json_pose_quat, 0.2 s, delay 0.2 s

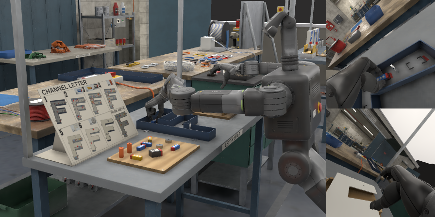R 490 -395 158, 60 -22 -77, 72 -26 64, 86, tips 15 -4 124, 21 98 125, 4 97 125, -12 98 122, -28 98 106. L 650 -11 7, 0 -2 -100, -100 -8 0, 2, tips 14 -36 124, 16 -60 125, 7 -45 63, -10 -42 56, -22 -42 51. Base. Camera -293 1635 566, 46 -85 -25, -88 -48 1
{"right": {"position": [0.490, -0.395, 0.158], "rotation": [0.278, 0.770, 0.540, 0.195], "gripper": 0.086, "thumb": [0.015, -0.004, 0.124], "index": [0.021, 0.098, 0.125], "middle": [0.004, 0.097, 0.125], "ring": [-0.012, 0.098, 0.122], "little": [-0.028, 0.098, 0.106]}, "left": {"position": [0.650, -0.011, 0.007], "rotation": [0.007, 0.734, -0.679, 0.009], "gripper": 0.002, "thumb": [0.014, -0.036, 0.124], "index": [0.016, -0.060, 0.125], "middle": [0.007, -0.045, 0.063], "ring": [-0.010, -0.042, 0.056], "little": [-0.022, -0.042, 0.051]}, "base": [0.000, 0.000, 0.000]}

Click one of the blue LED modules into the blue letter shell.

{"right": {"position": [0.490, -0.395, 0.159], "rotation": [0.280, 0.770, 0.539, 0.195], "gripper": 0.087, "index": [0.021, 0.097, 0.125]}, "left": {"position": [0.650, -0.010, 0.009], "rotation": [0.007, 0.734, -0.679, 0.010], "gripper": 0.000, "thumb": [0.020, -0.069, 0.107], "index": [0.023, -0.028, 0.108], "middle": [0.006, -0.045, 0.062], "ring": [-0.010, -0.043, 0.056], "little": [-0.021, -0.041, 0.051]}}
